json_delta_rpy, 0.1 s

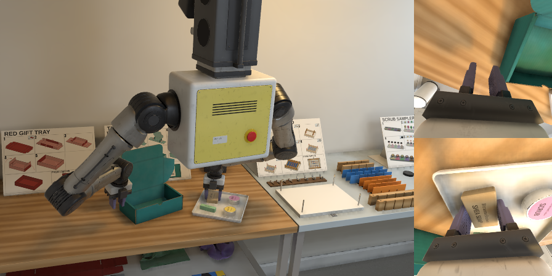R 417 -221 23, 0 0 -100, -55 -83 0, 51. L 363 252 108, 20 5 -98, 20 -98 -1, 28. Base. Camera -1192 662 985, 83 -43 -34, -44 -90 5

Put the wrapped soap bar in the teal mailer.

{"right": {"position": {"x": 0.0, "y": 0.0, "z": 13.0}, "grip": 0.44}}
